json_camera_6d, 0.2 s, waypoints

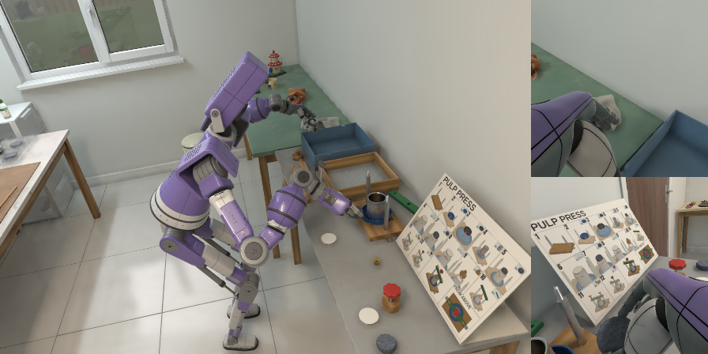R 310 115 1351, 69 39 61, 45 43 -78, 31, tips 15 15 124, 15 77 125, 6 45 63, -10 42 56. L 231 -287 1996, 68 71 17, -38 54 -76, 96, tips 15 12 123, 21 -106 124, 4 -106 125, -13 -107 122. Base. Camera 998, -12 -84 -54
{"right": {"position": [0.310, 0.115, 1.351], "rotation": [0.568, -0.814, -0.120, 0.450, 0.430, -0.783], "gripper": 0.031, "thumb": [0.015, 0.015, 0.124], "index": [0.015, 0.077, 0.125], "middle": [0.006, 0.045, 0.063], "ring": [-0.010, 0.042, 0.056]}, "left": {"position": [0.231, -0.287, 1.996], "rotation": [0.626, -0.454, -0.634, -0.376, 0.537, -0.755], "gripper": 0.096, "thumb": [0.015, 0.012, 0.123], "index": [0.021, -0.106, 0.124], "middle": [0.004, -0.106, 0.125], "ring": [-0.013, -0.107, 0.122]}, "base": [0.000, 0.000, 0.000]}

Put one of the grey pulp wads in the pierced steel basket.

{"right": {"position": [0.333, 0.067, 1.382], "rotation": [0.561, -0.820, -0.113, 0.468, 0.427, -0.774], "gripper": 0.016, "thumb": [0.015, 0.027, 0.122], "index": [0.016, 0.066, 0.123], "middle": [0.006, 0.045, 0.063], "ring": [-0.010, 0.042, 0.056]}, "left": {"position": [0.231, -0.288, 1.996], "rotation": [0.625, -0.453, -0.636, -0.377, 0.538, -0.754], "gripper": 0.096, "thumb": [0.015, 0.012, 0.123], "index": [0.021, -0.106, 0.124], "middle": [0.004, -0.106, 0.125], "ring": [-0.013, -0.107, 0.122]}, "base": [0.000, 0.000, 0.000]}
